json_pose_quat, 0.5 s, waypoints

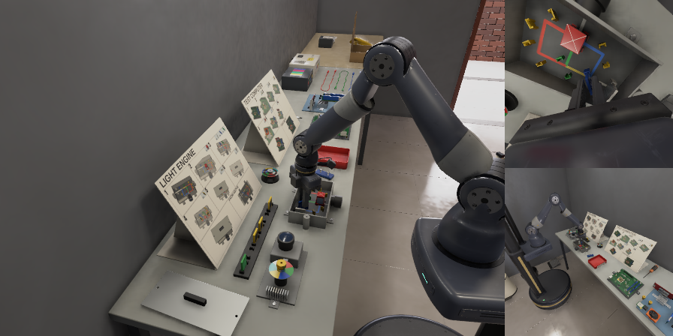R 463 -246 37, 0 0 -100, -56 83 0, 14. Base. Camera 508 721 771, 11 -84 -53, -99 -11 -2
{"arm": {"position": [0.463, -0.246, 0.037], "rotation": [0.002, -0.295, 0.955, 0.000], "gripper": 0.014}, "base": [0.000, 0.000, 0.000]}

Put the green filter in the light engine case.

{"arm": {"position": [0.463, -0.246, 0.050], "rotation": [0.003, -0.295, 0.956, 0.000], "gripper": 0.013}}
